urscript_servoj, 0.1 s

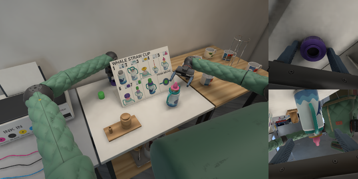R joints 84 44 -91 81 -16 103 -99, 747 -190 123, -78 60 -17, -61 -80 0, 100. L joints 93 37 -98 79 93 -84 2, 933 239 15, 0 0 -100, -64 -77 0, 72. Torso joints 500. Base. Camera 21 143 744, 74 -4 -67, -9 -100 -3
servoj([1.4670, 0.7619, -1.5953, 1.4188, -0.2741, 1.8026, -1.7323]) # right
rq_move(23) # right
servoj([1.6149, 0.6468, -1.7102, 1.3730, 1.6195, -1.4576, 0.0267]) # left
rq_move(89) # left
set_torso([0.500])
set_base([0.000, 0.000, 0.0000])

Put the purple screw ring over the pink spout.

servoj([1.6146, 0.6451, -1.7098, 1.3706, 1.6203, -1.4590, 0.0258]) # left
rq_move(135) # left
set_base([0.000, 0.000, 0.0001])
